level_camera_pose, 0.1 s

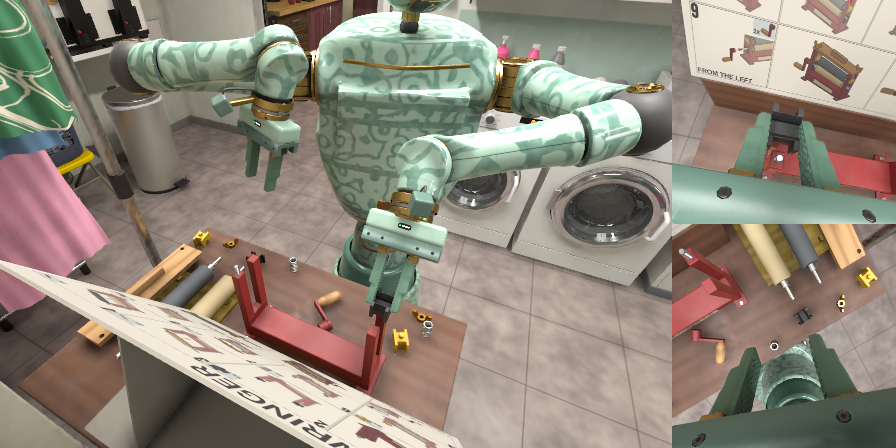R -137 346 551, -24 96 -9, -72 -11 69, 46. L 73 399 311, -31 70 -65, -90 1 43, 26. Base. Camera 619, 1 64 77, 100 -1 0
R466587388476596491428489569046 L518600328469570435410501543026 B500500500

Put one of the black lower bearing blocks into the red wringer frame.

R466588388474596491431488571046 L518602328469570435410501544016
